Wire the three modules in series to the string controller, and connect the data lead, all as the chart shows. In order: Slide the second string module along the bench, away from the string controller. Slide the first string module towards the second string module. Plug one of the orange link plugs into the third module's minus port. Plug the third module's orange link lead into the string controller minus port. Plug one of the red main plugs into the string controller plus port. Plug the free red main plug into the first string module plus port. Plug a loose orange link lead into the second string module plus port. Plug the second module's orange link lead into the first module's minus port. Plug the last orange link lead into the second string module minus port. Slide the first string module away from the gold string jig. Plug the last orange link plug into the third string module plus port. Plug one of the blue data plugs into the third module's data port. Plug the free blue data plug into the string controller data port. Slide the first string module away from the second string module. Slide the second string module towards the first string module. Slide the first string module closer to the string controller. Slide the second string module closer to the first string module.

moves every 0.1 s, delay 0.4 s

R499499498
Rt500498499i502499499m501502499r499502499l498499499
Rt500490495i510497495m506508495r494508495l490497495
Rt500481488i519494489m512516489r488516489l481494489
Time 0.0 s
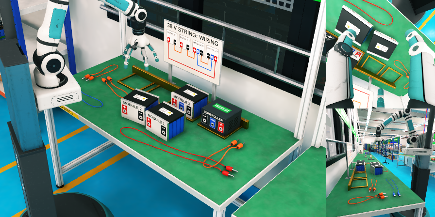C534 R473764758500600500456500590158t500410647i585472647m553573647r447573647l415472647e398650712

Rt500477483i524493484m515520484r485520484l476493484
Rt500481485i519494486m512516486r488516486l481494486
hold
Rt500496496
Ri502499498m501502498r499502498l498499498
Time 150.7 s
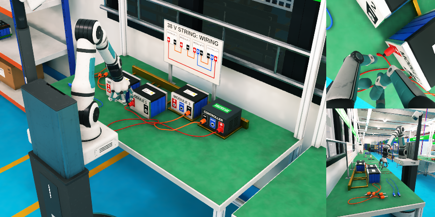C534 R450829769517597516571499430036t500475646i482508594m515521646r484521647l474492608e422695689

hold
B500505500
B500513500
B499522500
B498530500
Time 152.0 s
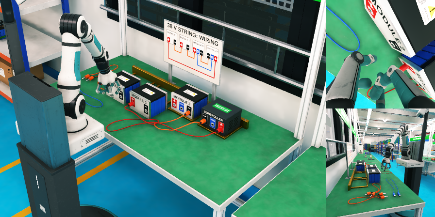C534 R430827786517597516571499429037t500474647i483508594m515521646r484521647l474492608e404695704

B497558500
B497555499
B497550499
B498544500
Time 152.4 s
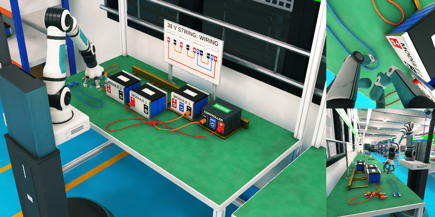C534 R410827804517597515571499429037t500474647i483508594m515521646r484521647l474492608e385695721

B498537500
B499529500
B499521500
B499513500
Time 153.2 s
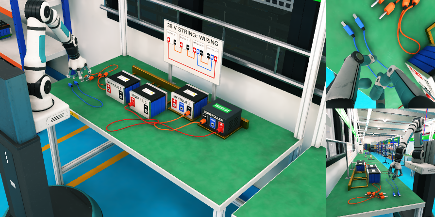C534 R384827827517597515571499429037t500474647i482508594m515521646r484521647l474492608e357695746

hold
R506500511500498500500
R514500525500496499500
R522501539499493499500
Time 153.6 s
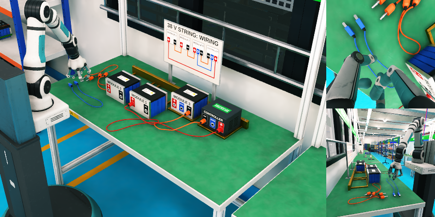C534 R384827827517597516571499429037t500474647i482508594m515521646r484521647l474492608e356695747

R527501550499491498500
R530501555499490498500
R530501556500490498500
R529500555500490498500
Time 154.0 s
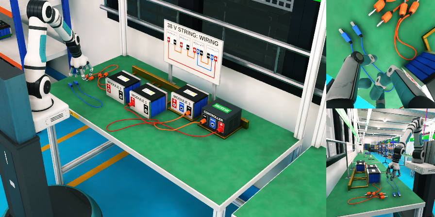C534 R388827835517597516574498432037t500474647i482508594m515521646r484521647l474492608e358696751

R527500550500491498500
R521500538501493498500
R514499526501495499500
R507498512
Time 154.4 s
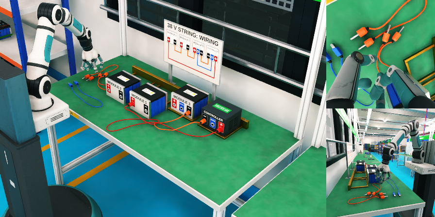C534 R401828860517597516583495444037t500474647i482508594m515521646r484521647l474492608e364706768

hold
hold
hold
R503511499501494500500
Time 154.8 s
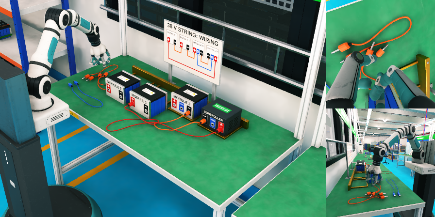C534 R409829875517597517588493452037t500474647i482508594m515521646r484521647l474492608e370717779

R505523499501489500500
R507530498501488499500
R506529499501489499500
R504525500500493500500
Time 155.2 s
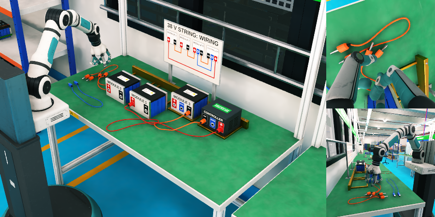C534 R409829875517597518588493453037t500474647i482508594m515521646r484521647l474492608e370718780

R503520502
R502516503
R500512503501500500500
R499506501
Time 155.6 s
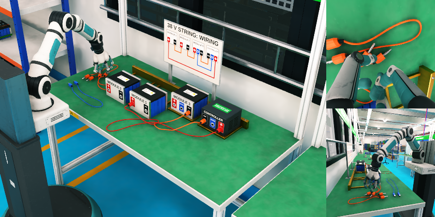C534 R412842876514597521595493469037t500474647i482508594m515521646r484521647l474492608e373722783

R499501499
hold
Rr500501500
Rt500500499
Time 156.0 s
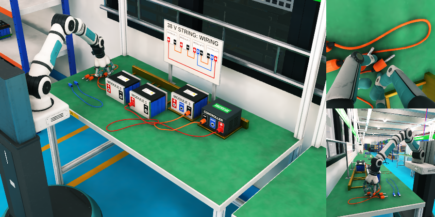C534 R413849877514597522595493470037t500474647i482508594m515521646r484521647l474492608e375727786

Rr499501501
Rt500511502m495494501r503496501
Rt500511502m493490496r504493500
Rt500512501m492489495r504494500
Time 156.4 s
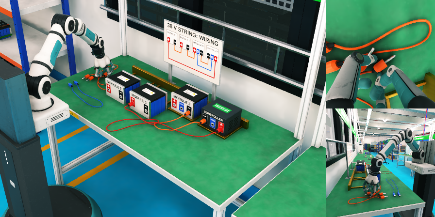C534 R412849877514597522595493470036t500474647i482508594m515521646r485521646l474492608e375728786

Rt500515497m491488493
Rt500517494m492488492
Rt500520492m492487491r502497500
Rt500519491m493485491r502495499
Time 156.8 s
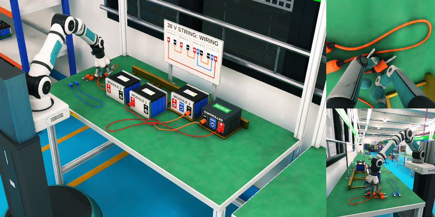C534 R412849877514597522595494470023t500482648i482508594m511516646r487518647l474492608e375728786

hold
Rm494483490
Rr502493497
hold
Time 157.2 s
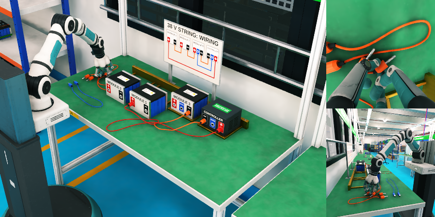C534 R412849877513597522595494470020t500487650i482508594m509517645r488518648l474492608e375728786

hold
R501488498
R499475495500501500500
R493468482501508501500
R485471466501514502500
R480480456500514502500
R479489452500512502500
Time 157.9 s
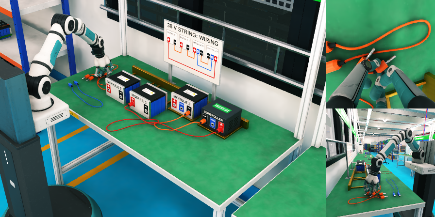C534 R412847877513597522595494470020t500487650i482508594m509517645r488518648l474492608e375727786

R482494449500510501500
R487495447500508501500
R494496446500508501500
R502497446500507501500
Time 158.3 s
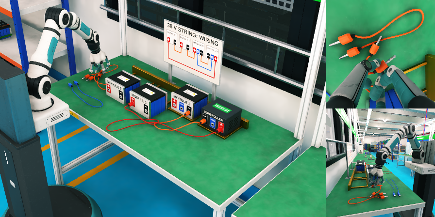C534 R408836867515597521590496457020t500487650i482508594m509517645r488518648l474492608e370714775

R507499446500506501500
R509500446500507501500
R510500446500507501500
R511500448500506501500
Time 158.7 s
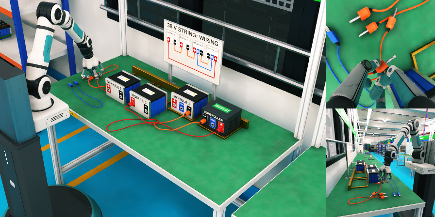C534 R401834845516597519583498444020t500487650i482508594m509517645r488518648l474492608e365702761

R514504454500506501500
R517509465500505501500
R517513485
R514514503499501500500
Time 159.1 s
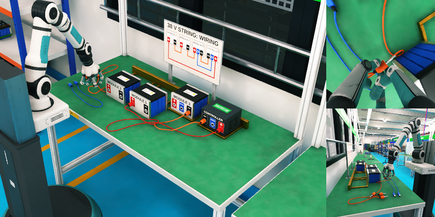C534 R404834819517597519576499435020t500487650i482508594m509517645r488518648l474492608e364696748

R508509507
hold
R500499499
hold
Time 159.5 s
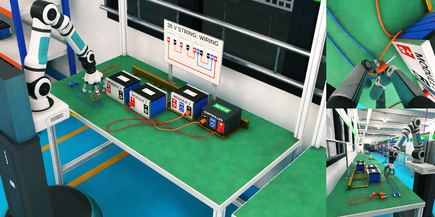C534 R411838805516597518572501430020t500487650i482508594m509517645r488518648l474492608e366695743

hold
R502498500501500499500
R503498502
R504499502
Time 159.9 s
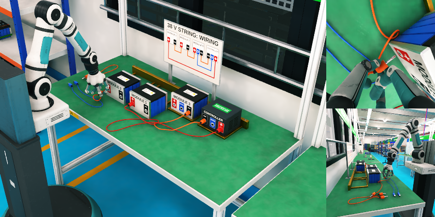C534 R413840807516597517571500430020t500487650i482508594m509517645r488518648l474492608e369697747

R504499502
R504499503
R504499503
R504499502
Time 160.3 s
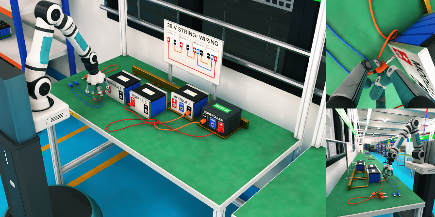C534 R414840807517597518571500430020t500487650i482508594m509517645r488518648l474492608e369697747

R504498503
R504499503
R504499503
R504499503
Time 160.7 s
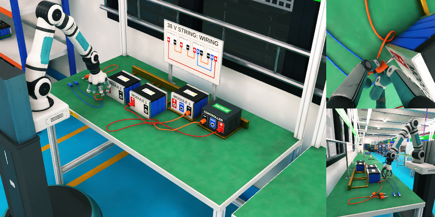C534 R415840809517597518571500430020t500487650i482508594m509517645r488518648l474492608e370698748

R505498504
R506498504
R504499503
hold
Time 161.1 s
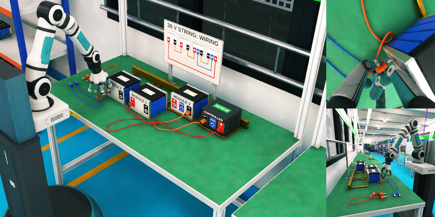C534 R417840811517597518571500430020t500487650i482508594m508517645r488518648l474492608e371698749

R500499499
Ri502501501
hold
hold
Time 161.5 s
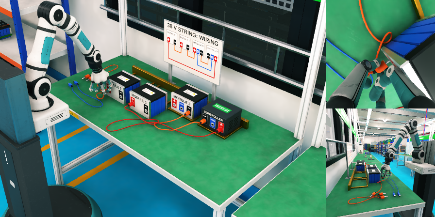C534 R418840812517597517571500430020t500487650i482507593m508517645r488518648l474492608e371699750

hold
hold
Rt500489500i500500501m505506499r498503500
Rt500487501i500500501r497505500
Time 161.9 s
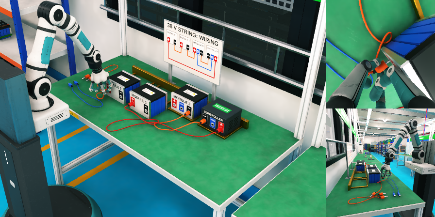C534 R418840812518597518571500430020t500487650i482508593m508517645r488518648l474492608e371698750

Rt500486501i500499500r496506500
R501499499t500485501i500500499m505507499r498503501
Rt500489499m506507500r500499500
R501499499500500500500t500495499m509508502r502497500
Rt500500499m511508504
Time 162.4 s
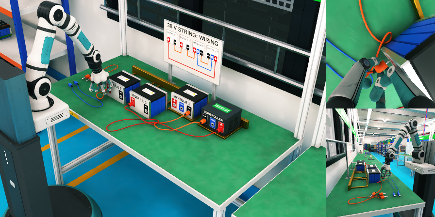C534 R418840812518597518571500430026t500481650i482508593m510519644r487519648l474492608e371698750

Rm509503504
Rt500501500m507497503
Rt500499501m503492502
Rm501489501
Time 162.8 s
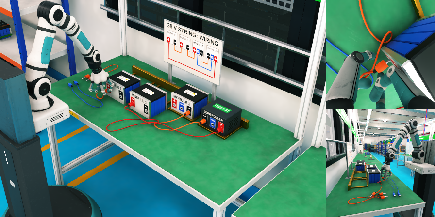C534 R418840811518597518571500429042t500466650i482508592m512525643r485521648l474492608e371698750

Rm499488499
R500499500m499493497
R497500496m499501499
R494501492m498507499
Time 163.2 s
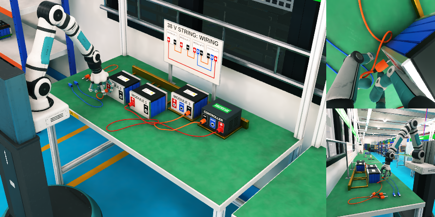C534 R418840811518597518571500429043t500468650i482508592m517527647r487519648l474492608e371698749

R492501490m498507499
R493501491t500503498m500503500r499501499
R496500495t500505497m502499501r498502499
Rt500505497
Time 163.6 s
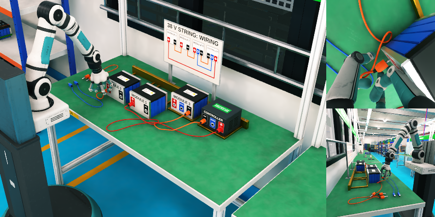C534 R417840811518597518571500429037t500467651i482508592m514518645r487519648l474492608e371698749

R500499498t500504498m502498501
R500499498501500500500
hold
Rt500501499r500500499
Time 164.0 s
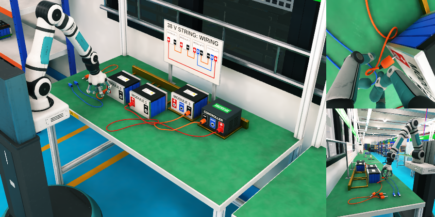C534 R415841808518597518571500430039t500469649i482508592m514524645r486520648l474492608e370697748

Rt500505502m498496500r502497500
Rt500508500r503495499
Rt500508499m496494498r505493497
Rt500512496m495494497r505493496
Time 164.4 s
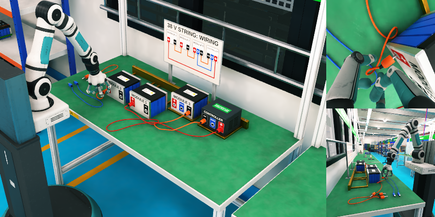C534 R415841808518597519571500430037t500473647i482508592m516522646r485521647l474492608e370697748

Rt500512496m495494497r505493496
Rt500511496m495494497r504494497
Rt500511495m496494497r504495498
Rt500513493m497494497r504495497
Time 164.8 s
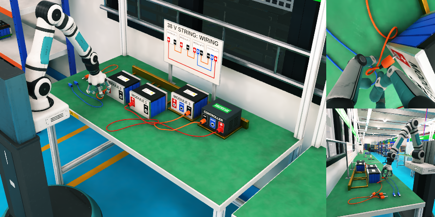C534 R415841808518597519571500430027t500480648i482508592m514518646r487517646l474492608e370697748

Rt500513492r504495497
Rt500511493m498493497r504494497
Rt500509494
hold
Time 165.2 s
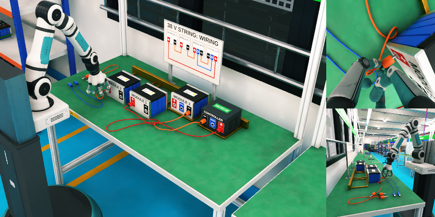C534 R415841808518597519571500430011t500490645i482508592m509516644r493510642l474492608e370697748

hold
R503499502
R506499505
R508499508
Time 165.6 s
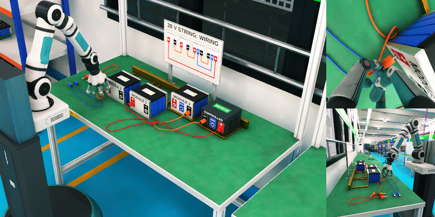C534 R415841808518597518571500430009t500492644i482508592m509516644r494510643l474492608e369697748

R509499509
R511499511
R513499512
R512499511
R512499511
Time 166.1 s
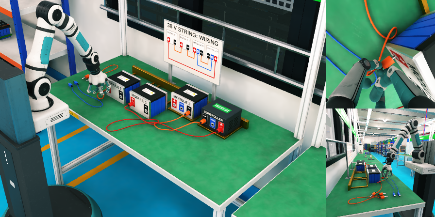C534 R415841809517597518571500430009t500492644i482508592m507516644r492509643l474492608e370698749

R512499511t500507496
hold
hold
R507499507502500499500
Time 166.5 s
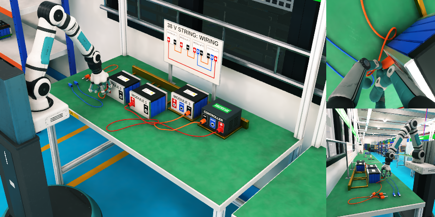C534 R417841811517597517571500430009t500492644i482508592m506516644r492509643l474492608e372699750

R503499503501500499500
R500500500500500500500
R497500497
R498500497
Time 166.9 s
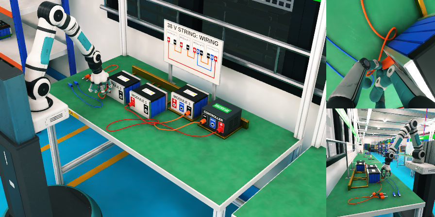C534 R417841811516597517571500430009t500492644i482508592m506516644r491509643l474492608e372699751

R498500497m499493497
hold
Rt500506496r504494497
Rt500494500m502503500r498503500
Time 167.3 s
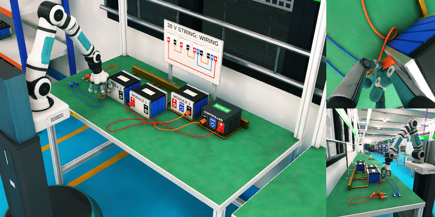C534 R417841811516597517572500430009t500492644i482508592m507516644r492509643l474492608e371698750

Rt500493501m503503500
Rt500493501m504503500
Rt500493501m504502500r497503500
R500499499t500493501m504503500r497503500
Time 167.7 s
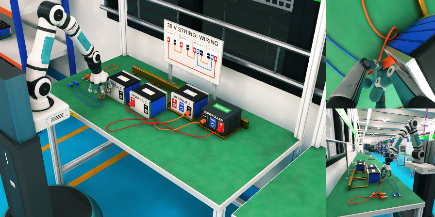C534 R417841810517597517571500430008t500493644i482508592m507516644r493509643l474492608e371698749

Rt500493501m504504501r498503500
Rt500493500r498504500
Rm502502502r496506502
Rt500498499r495507503
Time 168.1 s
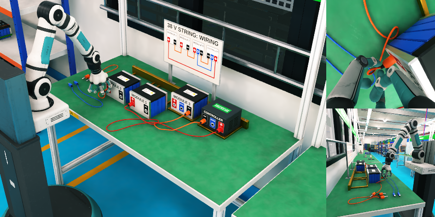C534 R416841810516597517572500430018t500485645i482508592m511518644r491512643l474492608e371698749

Rt500501499m501500502r496505503
Rt500501499m501499501
Rr499501501
hold
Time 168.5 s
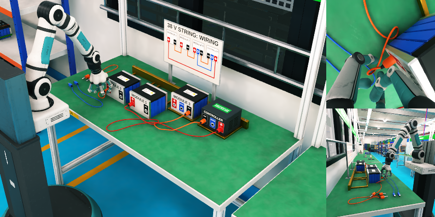C534 R416841810516597517572500430031t500477645i482508592m514522645r488516643l474492608e371698749

R500497498r500500501
R497488495
R493477493500499500500
R488466502500495500500
R485463516500490499500
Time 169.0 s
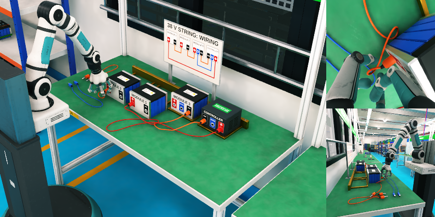C534 R416841810516597517572500430035t500477644i482508592m516522647r484521646l474492608e371698749

R486472535499485499500
R489485551499481499500
R491494559499479499500
R491497560500478499500
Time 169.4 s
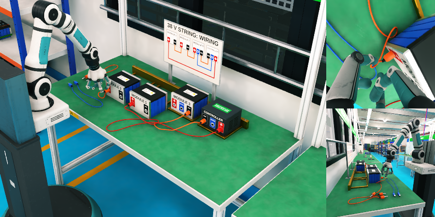C534 R413832809516597517574500432035t500477644i482508592m516522647r484521647l474492608e366695743

R490500559500478499500
R490503558501479498500
R491507555501480498500
R492509549501481499500
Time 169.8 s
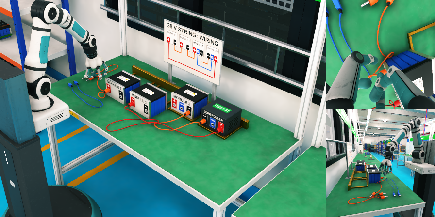C534 R409824826514597519587498451035t500477644i482508592m516522647r484521647l474492608e365697749

R494508537501486499500
R496505524501491499500
R498501511501495500500
hold
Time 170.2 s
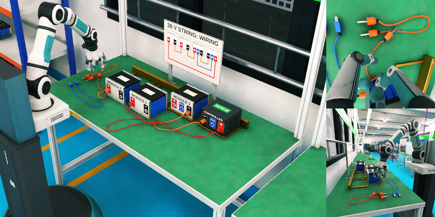C534 R404826856509597522599495485035t500477644i482508592m516522647r484521647l474492608e368705765

R501498499
hold
R500501499t500498502
R502511501
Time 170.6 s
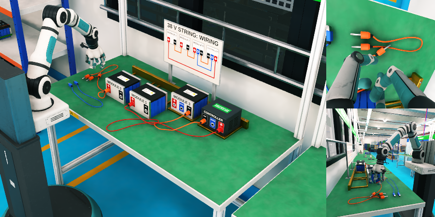C534 R402829868506597524600494501035t500477644i482508592m516522647r484521647l474492608e369711773

R503522504501501499500
R504529505501502499500
R504529505
R503525505500501500500
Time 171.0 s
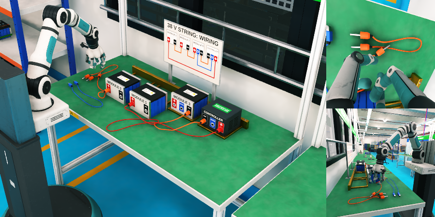C534 R402829868506597524600494501035t500477644i482508592m516522647r484521647l474492608e369712773

R502520504
R500516503
R498513502
R498507501
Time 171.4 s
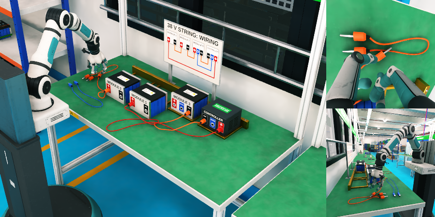C534 R404840871507597524600493499036t500475646i482508592m516522647r484521647l474492608e371718779

hold
hold
hold
Rr500501500
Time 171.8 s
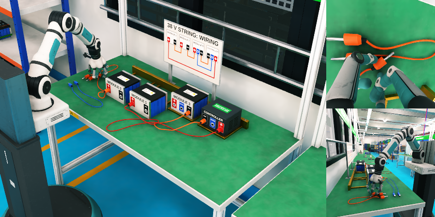C534 R404848873507597524600493499036t500475646i482508592m516522647r484521647l474492608e373723783

Rt500509500m495494501
Rt500510502m494491498r505494500
Rt500511501m492489495r508489496
Rt500515497m491487492r508488495
